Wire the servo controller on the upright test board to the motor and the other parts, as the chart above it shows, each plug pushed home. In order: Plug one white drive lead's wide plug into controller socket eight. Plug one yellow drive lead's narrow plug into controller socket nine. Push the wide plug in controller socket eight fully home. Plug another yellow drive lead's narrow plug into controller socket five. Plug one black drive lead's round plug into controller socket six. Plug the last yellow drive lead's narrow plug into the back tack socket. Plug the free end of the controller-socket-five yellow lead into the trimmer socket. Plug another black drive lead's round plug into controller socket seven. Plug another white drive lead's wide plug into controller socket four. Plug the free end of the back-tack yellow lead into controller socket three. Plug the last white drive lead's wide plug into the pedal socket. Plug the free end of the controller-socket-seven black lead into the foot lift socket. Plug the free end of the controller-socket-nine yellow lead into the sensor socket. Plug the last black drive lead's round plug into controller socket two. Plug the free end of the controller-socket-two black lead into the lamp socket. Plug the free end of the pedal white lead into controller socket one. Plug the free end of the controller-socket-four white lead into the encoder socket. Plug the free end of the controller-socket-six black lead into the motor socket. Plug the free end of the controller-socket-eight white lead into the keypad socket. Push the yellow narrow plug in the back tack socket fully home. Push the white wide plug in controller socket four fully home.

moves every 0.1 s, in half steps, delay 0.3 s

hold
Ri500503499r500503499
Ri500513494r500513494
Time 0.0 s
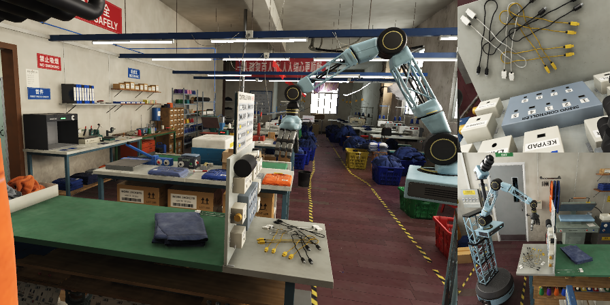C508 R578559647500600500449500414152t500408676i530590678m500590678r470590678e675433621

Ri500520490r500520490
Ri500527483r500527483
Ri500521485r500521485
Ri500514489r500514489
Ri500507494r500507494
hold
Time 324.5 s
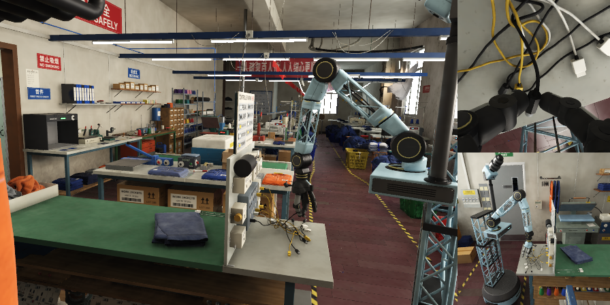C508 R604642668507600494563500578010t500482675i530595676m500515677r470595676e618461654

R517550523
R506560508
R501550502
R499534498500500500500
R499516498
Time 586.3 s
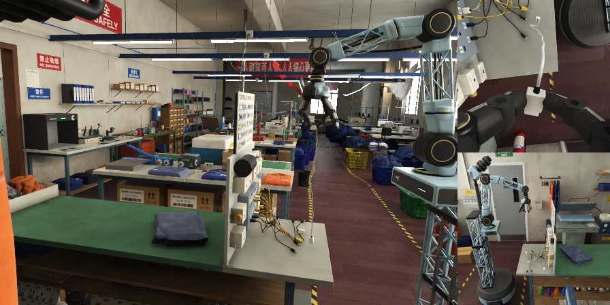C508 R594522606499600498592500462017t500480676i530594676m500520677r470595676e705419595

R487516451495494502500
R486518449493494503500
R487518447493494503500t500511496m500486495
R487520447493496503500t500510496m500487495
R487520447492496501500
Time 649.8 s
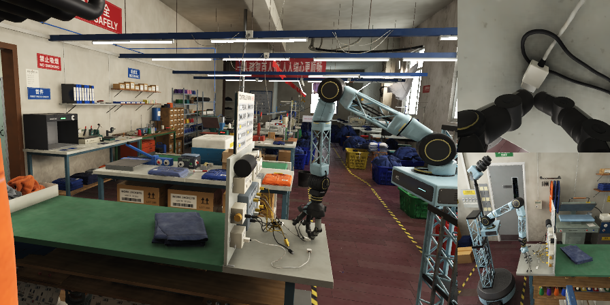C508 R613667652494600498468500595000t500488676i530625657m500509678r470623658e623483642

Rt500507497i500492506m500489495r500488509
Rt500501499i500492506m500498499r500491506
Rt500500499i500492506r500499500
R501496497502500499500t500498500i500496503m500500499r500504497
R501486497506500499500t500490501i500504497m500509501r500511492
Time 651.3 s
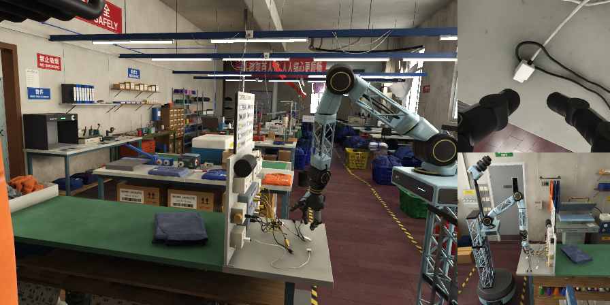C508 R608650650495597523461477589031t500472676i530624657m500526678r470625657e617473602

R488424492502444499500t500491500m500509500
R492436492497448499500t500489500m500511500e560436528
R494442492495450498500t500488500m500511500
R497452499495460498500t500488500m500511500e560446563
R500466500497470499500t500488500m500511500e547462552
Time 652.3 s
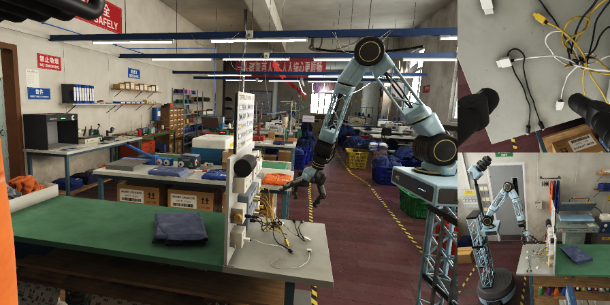C508 R601618644479596517410474536081t500447676i530625657m500552679r470625657e644444599

R503466497494452496500t500498500m500502500e519486489
R505458498490436493500t500495500m500505500e524482496
R511456495488428488500t500491500m500509500
R513458494488422483500t500489499m500511499
R511460495489420481500t500487499m500511499
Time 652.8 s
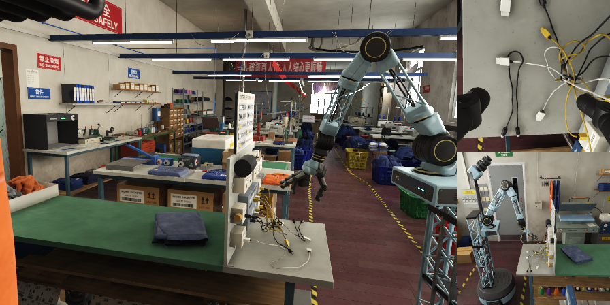C508 R601608643479598503402479497100t500438676i530625657m500561679r470625657e651439598

R511460495491420480500t500489500
R513460494493420479500t500493500e496502491
R511460491497420479500t500497500m500502500e495502483
R510464489500424480500t500501500e497500477
R508466488503430481500t500501500
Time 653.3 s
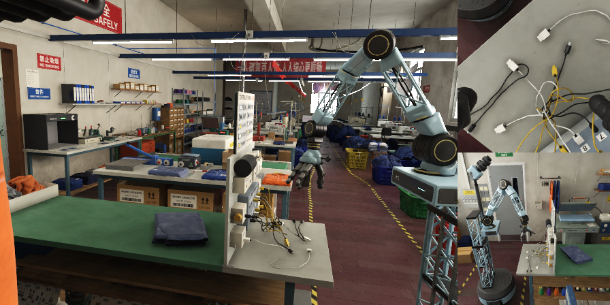C508 R605598642498599487423490437128t500423676i530625657m500574678r470625657e654438599

R507474490504446483500
R503482492503464488500
R502492495501482493500
hold
R500500500500500500500
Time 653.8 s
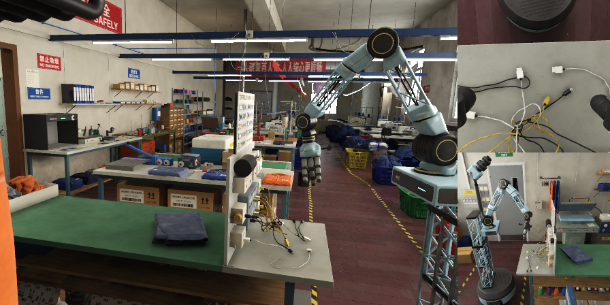C508 R608589639521598494474500403130t500423676i530625657m500576678r470625657e655437593

hold
R500502500t500501500m500498500
R497506499501510502500t500505500m500495500
R495512498503524501500t500508500m500491500
R492520497503546503500t500510500m500490500
R487528495506564504500t500509500m500489500e475516487
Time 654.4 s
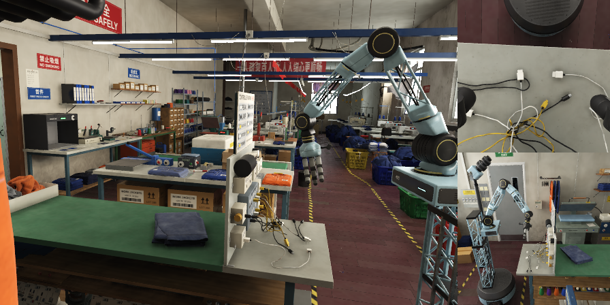C508 R608589639521598495474500403126t500424676i530625657m500574678r470625657e654437593

R485534496509574505500t500507500m500489500e471522480
R483538492510578502500t500506500m500489500e468524477
R483538492510580502500t500506500m500489500e467526475
R484536494511582500500t500508500m500489500
R484536494510582498500t500509500m500488500
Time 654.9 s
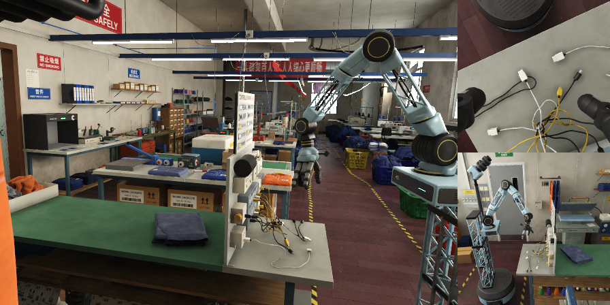C508 R604597638515598491425505434099t500435676i530625657m500557678r470625657e647442589

R483538492509580496500t500509500m500488500
R483538492509580496500t500509500m500488500e458540464
R483538492508580494500t500508500m500489500e457544462
R483538492505580496500t500509500m500489500e460544469
R482540495502580499500t500511500m500488500e463542481
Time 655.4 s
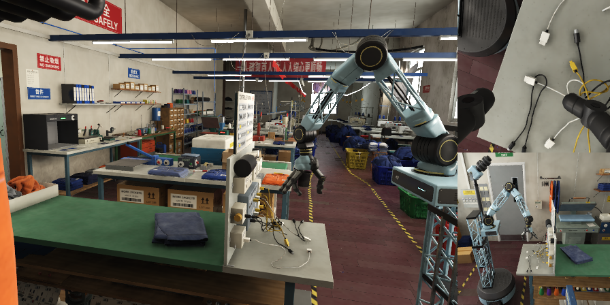C508 R600607636510599491401511506070t500446676i530625657m500540678r470625657e637451580

R482540495499580503500t500512500m500490500e470532496
R482542495498580510500t500512500m500496500e478522510
R483544492496582515500t500512500m500497500e487512515
R485544491497582519500t500512500m500498500e492508512
R484542489502580519500t500502499
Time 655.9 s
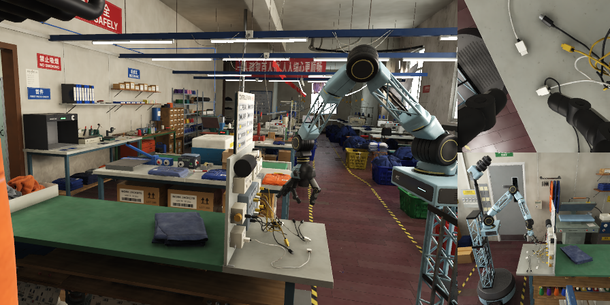C508 R595617634504599487427512567042t500459676i530625657m500525678r470625657e629460575

R485540487505578517500t500501500m500499500
R485540487507574516500t500503500
R485540487508572514500t500505500e494510485
R483540486510572513500t500505500e491520465
R482540484512574512500t500504499i500499501m500494498r500499501e487536436
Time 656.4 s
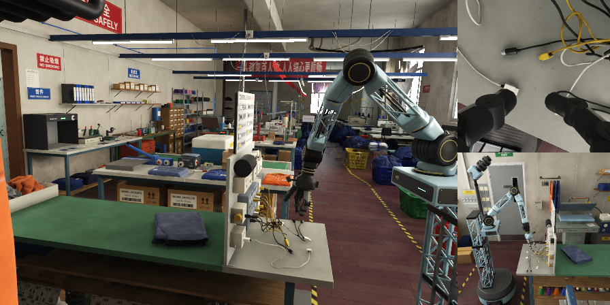C508 R590630631480598496498504600030t500469676i530625657m500523678r470625657e625464575

R481542482514574511500t500501500i500500501m500499500r500499500e485546421
R479544483515572509500t500502500m500499500e483550427
R481546491513560505500t500507498i500495504m500492497r500496503e481552441
R484548498510540502500t500501500i500499500m500502500r500502499e476554460
R485550506507522501500i500503497m500504501e472556475
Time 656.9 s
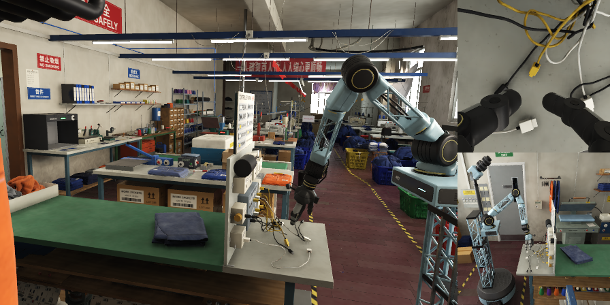C508 R585640628475595519557498582023t500474676i530625657m500520677r470623658e622471566

R486550513i500503497e471558484
R488548516i500503497e473558488
R489546516i500503497
R492540512i500503497
R496530511i500503497
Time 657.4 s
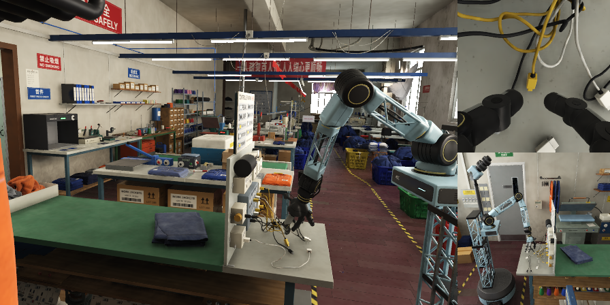C508 R581653630481593531577494563023t500476675i530619662m500522678r470625657e616485558

R496516506
Ri500505496
R500500500
Ri500506495
Ri500505496
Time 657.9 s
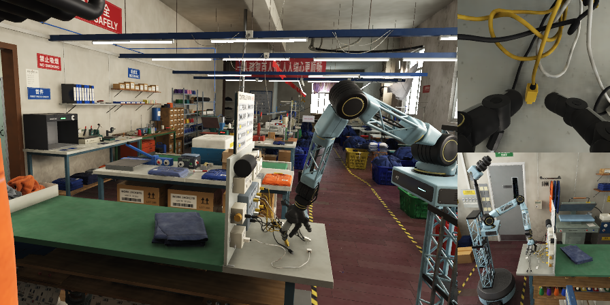C508 R579661633481593531577494564024t500476675i530616664m500522678r470625657e611496557

R500504500i500505496
R501508502501500502500t500503500i500503497m500495499r500499501
R499512503501498506500t500500501i500502498m500500501r500499500
R499516503501498506500t500502500m500498500
R498516501500498504500t500500501i500504496m500501500r500502498
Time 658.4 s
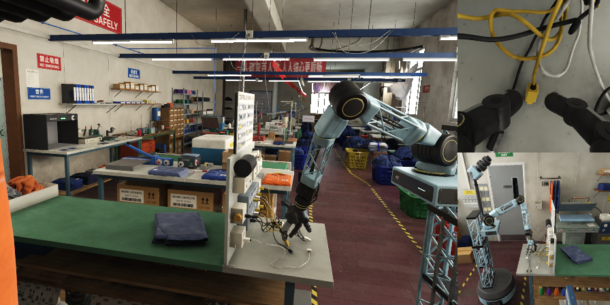C508 R579662633480593531577495564023t500476675i530623659m500522678r470625657e610497556

R498512505t500501500
R497510503501500502500
R497510503
R498510501
R497508503m500500501
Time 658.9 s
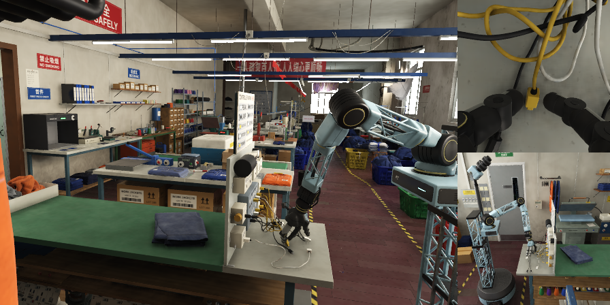C508 R579666634477592531576497565021t500477676i530622659m500521678r470623659e609505550

R499506503
hold
hold
Rt500502500i500503498m500498500r500502498
Rt500505500m500494500
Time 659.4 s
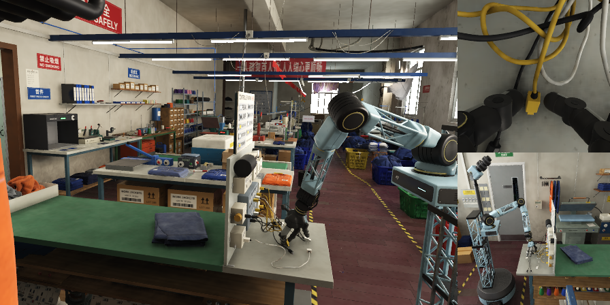C508 R578668634476592531576497565021t500477676i530622659m500521678r470623658e609507550

Rt500505500
Rt500505500m500494500r500502498
Rt500505500m500494500
Rt500504498m500493497r500502498
Rt500512495i500494505m500480491r500499500
Rt500519490i500493506m500469483r500496503
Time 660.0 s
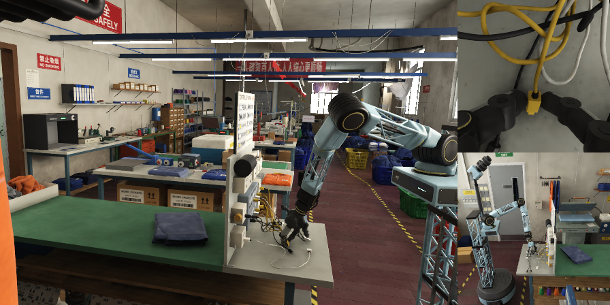C508 R578668634476592532576497565011t500482676i530624657m500516679r470622659e609507550

Rt500522489i500492506m500467481r500493505
Rt500522490i500492506m500466482r500494504
Ri500492506r500496503
R500494500i500492505m500466482r500499501
R498488501i500492505r500499500
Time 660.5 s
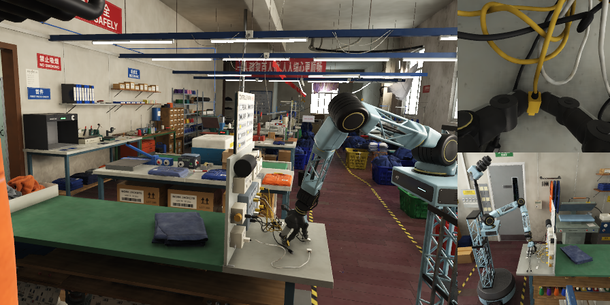C508 R579668634477592532576497565007t500484675i530617663m500514678r470612667e609507550

R500478500i500492505
R500468500i500492505
R500464500i500492504r500494503
R501466502i500492504r500492504
R501478502i500494503r500492504
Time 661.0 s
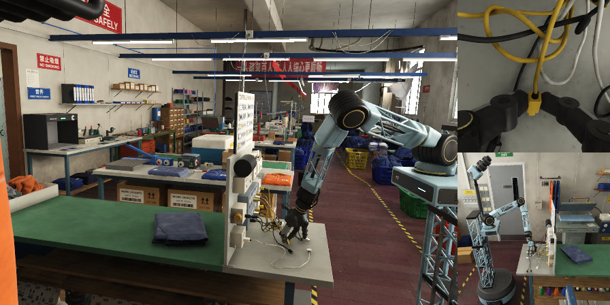C508 R578664634476592532576497565007t500484675i530605671m500514678r470607670e610502551

Rr500493503
R500500500r500494503
hold
hold
R503492503495496498500
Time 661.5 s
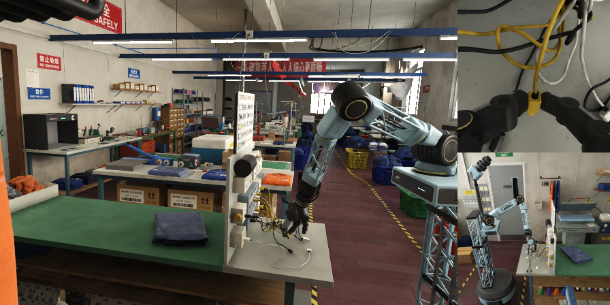C508 R579658634476592531576498565007t500484675i530595676m500514678r470599674e612497552

R509482505490492498500
R514468511483488496500e505436585
R516458511478484494500e512420606
R517454514474480492500e517426608
R519456514474478492500e518442590
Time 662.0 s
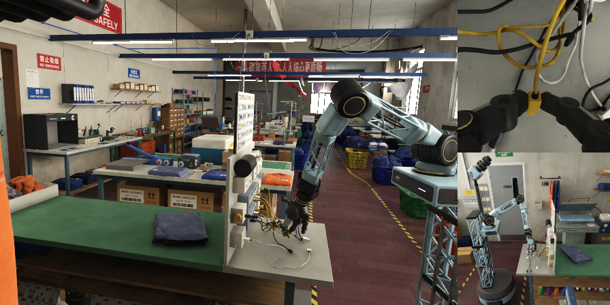C508 R580656634476594526574499568007t500484675i530595676m500514678r470595676e612489562

R519458514476478491500e515458565
R521456519477472488500e507478536
R530454528479456483500e503490527
R539450540482442479500e502492534
R546450550486430478500e502494534
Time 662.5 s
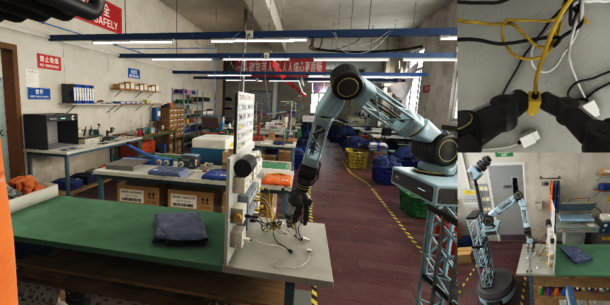C508 R584644637481598502560510580007t500484675i530595676m500514678r470595676e616476580

R548450555492424477500e498500525
R545454557498422475500e496504511
R537458560502422475500e495508498
R525464568507424477500e494512487
R513468571514426481500e494512481
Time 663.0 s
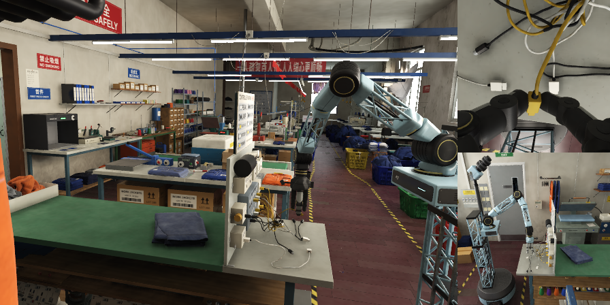C508 R596631649503599487508513599007t500484675i530595676m500514678r470595676e616474587

R504472575520428485500e495510478
R499476577521430489500e497506479
R496480576520434491500
R497482567520442496500
R498486549516456497500
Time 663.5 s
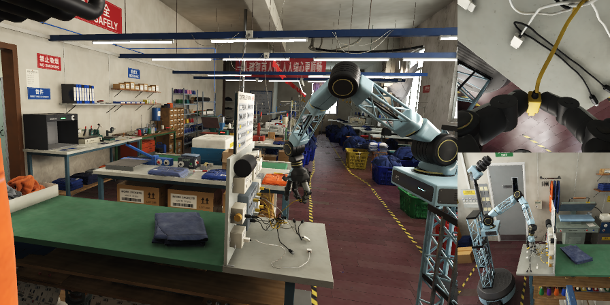C508 R601623668523597507445507583007t500484675i530595676m500514678r470594676e616476584

R500490530513472499500
R499496513506486499500
hold
hold
hold
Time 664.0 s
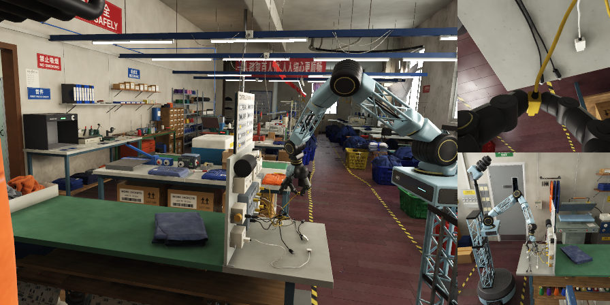C508 R600619682519594528417500555007t500484675i530595676m500514678r470594676e617473584

hold
hold
hold
hold
hold
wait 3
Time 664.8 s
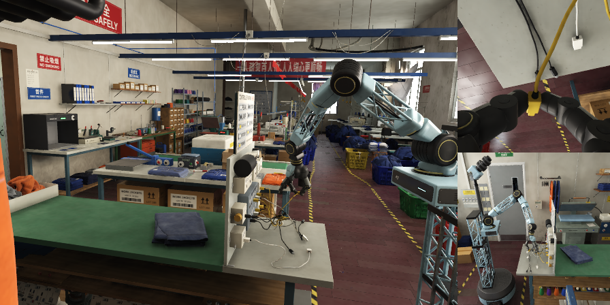C508 R600619682519594529416500555007t500484675i530595676m500514678r470594676e617474584

hold
hold
hold
hold
hold
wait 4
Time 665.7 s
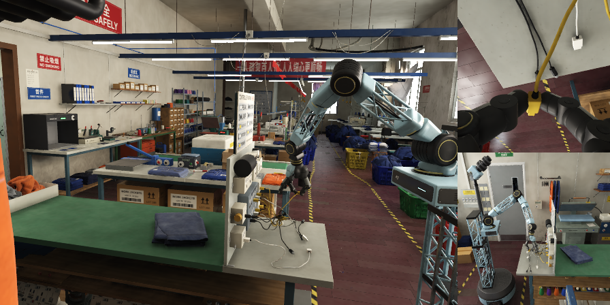C508 R600619682519594529416500555007t500484675i530595676m500514678r470594676e617474584

hold
hold
hold
hold
hold
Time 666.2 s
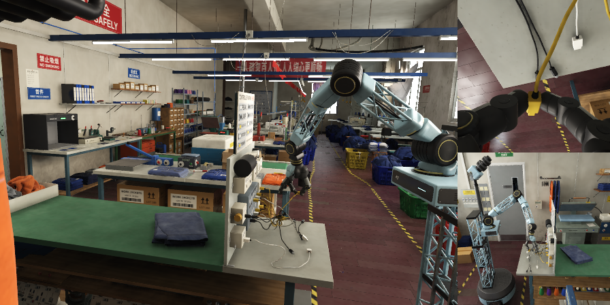C508 R600619682519594529416500555007t500484675i530595676m500514678r470594676e617474584

hold
hold
hold
hold
hold
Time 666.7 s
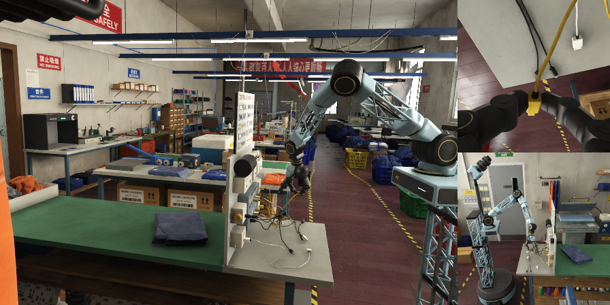C508 R600619682519594529416500555007t500484675i530595676m500514678r470594676e617474584

hold
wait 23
Rt500521491m500465481
hold
R501498502
R502496505502500499500
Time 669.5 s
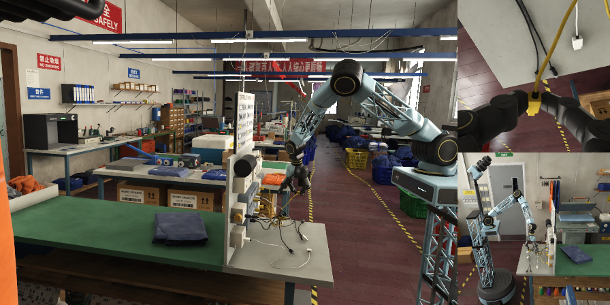C508 R600619682519594529416500555007t500484675i530595676m500514678r470594676e617474584

R504492509
R504492509502500499500
R504492509
R503492507502500499500
R504492509
R504492509502500499500
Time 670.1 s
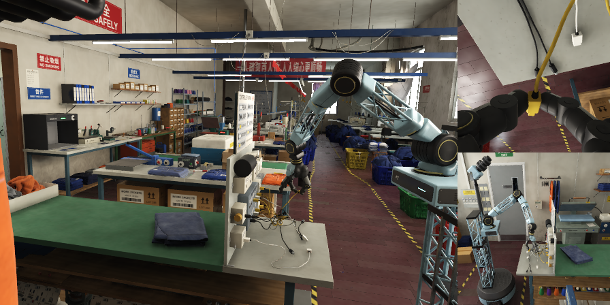C508 R601618683519593530416500555007t500484675i530595676m500514678r470594676e617473583

R504492509502500499500
R503492507
R503492507501500497500
R502492510503498497500
R501494508
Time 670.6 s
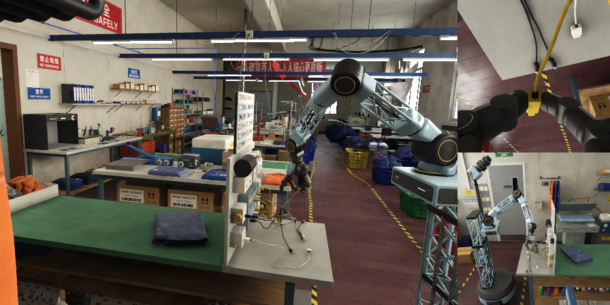C508 R602615686520593531416500555007t500484675i530595676m500514678r470594676e618473583

R503492507502500499500
R507492510
R504492509502500499500
R504492509
R503492507502500499500
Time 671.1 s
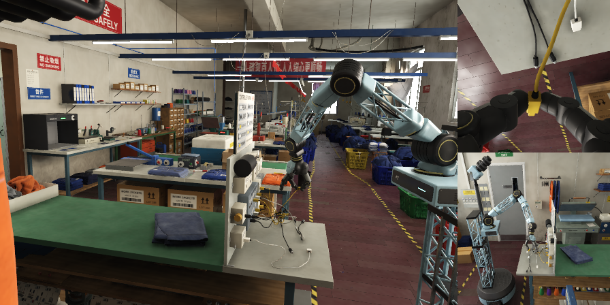C508 R602613688521592533416500554007t500484675i530595676m500514678r470594676e617473583

R504494509502500499500
R503494507502500499500
R503492507504500498500
R504492509
R504492509
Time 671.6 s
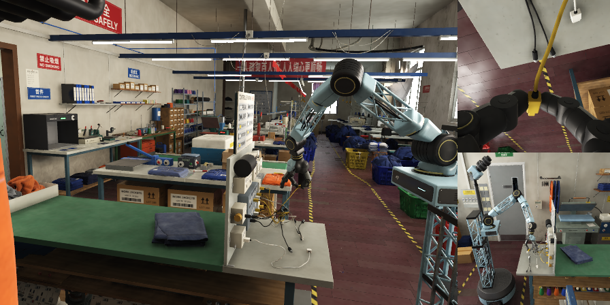C508 R603612690522591534416500554007t500484675i530595676m500514678r470594676e617473583

R504492509501500497500
R504492509
R503492507502500499500
R504492509
R504492509502498499500
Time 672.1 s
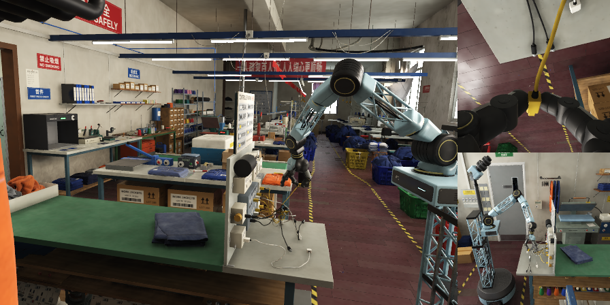C508 R604610692523590536416500554007t500484675i530595676m500514678r470594676e617474582

R504492509
R503492507502500499500e495508493
R504492509502500499500e494508492
R504492509504500498500e497506497
R504492509
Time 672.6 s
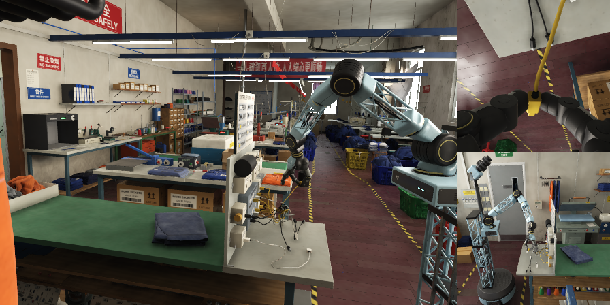C508 R605608695524590537416500554007t500484675i530595676m500514678r470594676e617474582

R504492509502500499500
R501492508
R501492508502500499500
R504492509
R504492509502500499500
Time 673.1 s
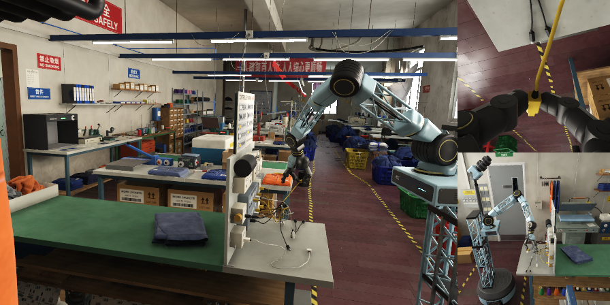C508 R606606697525589539416500554007t500484675i530595676m500514678r470594676e617474582

R504492509501498497500
R504492509501498497500
R504492509502500499500
R504492509
R504492509502500499500
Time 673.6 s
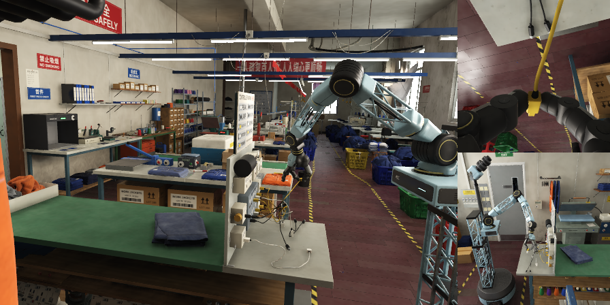C508 R606604699526588540415500553007t500484675i530595676m500514678r470594676e617475582

R504492509504500498500
R503492507
R503492507
R505492511502500499500
R505492511
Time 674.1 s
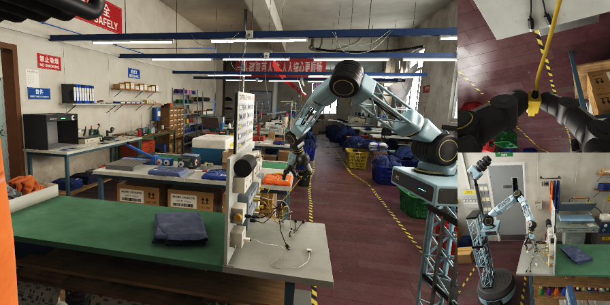C508 R607602701526587542416500554007t500484675i530595676m500514678r470594676e616475582

R504492509502498499500
R504492509502498499500
R504492509501500497500
R501492508
R503494507502500499500
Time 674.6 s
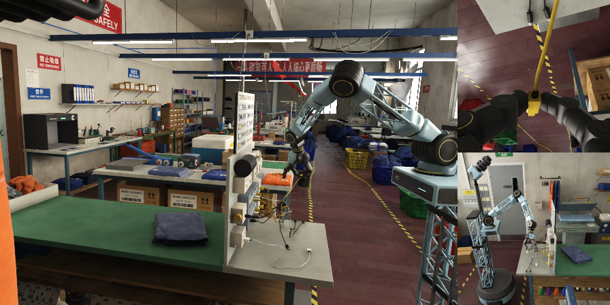C508 R608600703527586543415499553007t500484675i530595676m500514678r470594676e617475582

R506494508504500498500
R506492508
R502492510502500499500
R505492511502500499500
R506492508
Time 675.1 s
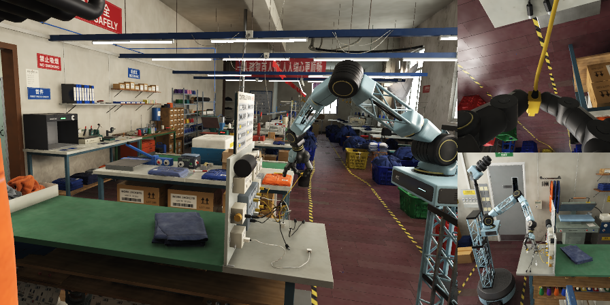C508 R609598706528585545415500553007t500484675i530595676m500514678r470594676e616475582

R504492509502500499500
R504492509
R504492509502498499500
R504492509
R504492509502500499500
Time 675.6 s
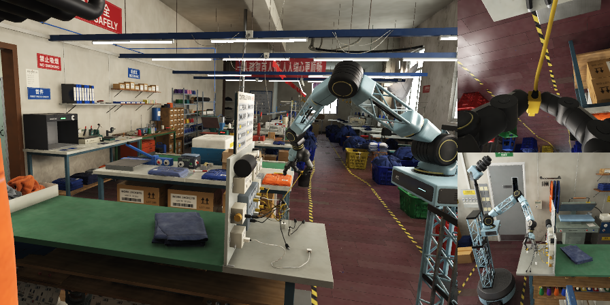C508 R609596708528584546415500553007t500484675i530595676m500514678r470594676e616475582

R505492511
R504492509504500498500
R504492509
R504492509
R503492512501500497500
